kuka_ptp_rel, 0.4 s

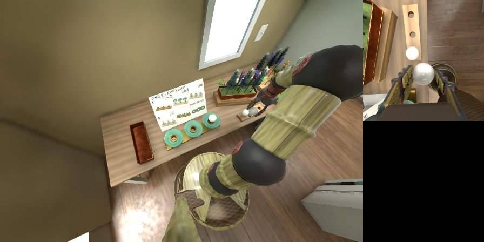R joints 50 8 30 95 0 45 27, 383 -413 198, 1 -2 -100, -97 -22 -1, 56. Torso joints 248. Base. Camera 39 173 901, 46 -10 -88, -21 -98 0

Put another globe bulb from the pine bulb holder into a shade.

PTP_REL {A1 -3.47, A2 -11.67, A3 3.02, A4 13.26, A5 -0.40, A6 -4.70, A7 -12.40}
GRIP(52.0)
